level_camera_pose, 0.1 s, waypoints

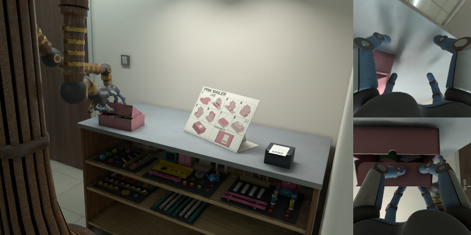R -392 487 1812, 32 61 73, -48 -56 68, 57, tips 0 -37 179, 40 0 180, -1 39 179, -38 0 179. L -410 582 2022, 18 98 -2, -66 14 73, 150, tips 0 85 179, 84 0 179, 0 -85 179, -84 0 179. Base. Camera 1447, 1 29 96, 100 -4 0
R402622703532561573452444568057t500500500i500500500m500500500r500500500 L398645755518598498434514573150t500500500i500500500m500500500r500500500 B500500500

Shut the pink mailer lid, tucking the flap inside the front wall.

R402622703532561573452444568054t500500499i497503499m502497499r503498500 L398645756518598497434514574151m500500501
